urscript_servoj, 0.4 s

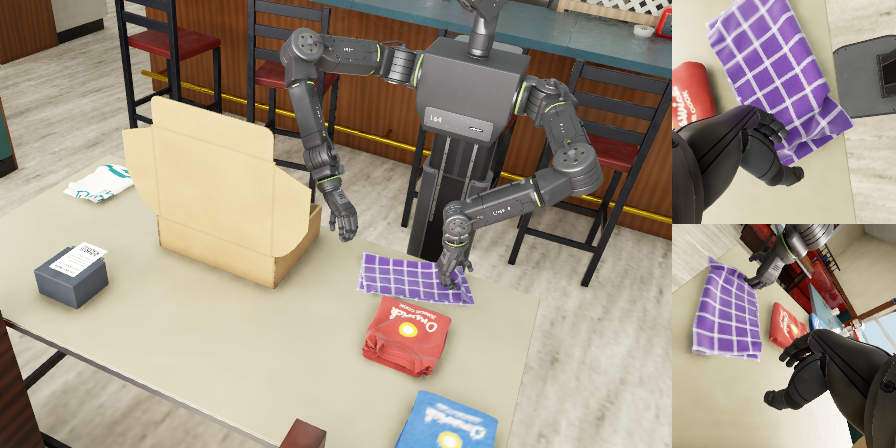R joints 111 45 -147 105 -37 9 113, 499 -175 133, 14 0 -99, 34 94 5, 44, tips 13 11 104, 18 68 106, 3 67 105, -11 68 102, -23 70 92. L joints 86 27 -122 97 84 -65 16, 408 142 55, -39 60 -70, -38 59 71, 44, tips 13 -11 104, 18 -68 105, 3 -68 105, -10 -68 103, -23 -70 92. Torso joints 787. Base. Camera 1671 240 1031, -77 -28 -58, -40 91 9
servoj([1.9328, 0.7831, -2.5657, 1.8369, -0.6431, 0.1572, 1.9744]) # right
rq_move(116) # right
set_thumb([0.013, 0.011, 0.104]) # right
set_index([0.018, 0.068, 0.106]) # right
set_middle([0.003, 0.067, 0.105]) # right
set_ring([-0.011, 0.068, 0.102]) # right
set_little([-0.023, 0.070, 0.092]) # right
servoj([1.5040, 0.4663, -2.1348, 1.6975, 1.4611, -1.1287, 0.2776]) # left
rq_move(115) # left
set_thumb([0.013, -0.011, 0.104]) # left
set_index([0.018, -0.068, 0.105]) # left
set_middle([0.003, -0.068, 0.105]) # left
set_ring([-0.010, -0.068, 0.103]) # left
set_little([-0.023, -0.070, 0.092]) # left
set_torso([0.787])
set_base([0.000, 0.000, 0.0000])

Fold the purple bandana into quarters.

servoj([1.9289, 0.7827, -2.5646, 1.8358, -0.6438, 0.1551, 1.9731]) # right
set_thumb([0.013, 0.010, 0.105]) # right
set_middle([0.003, 0.068, 0.105]) # right
servoj([1.5432, 0.5387, -2.1083, 1.7977, 1.4127, -1.0717, 0.3126]) # left
set_thumb([0.013, -0.011, 0.105]) # left
set_torso([0.789])
set_base([0.000, 0.000, -0.0001])
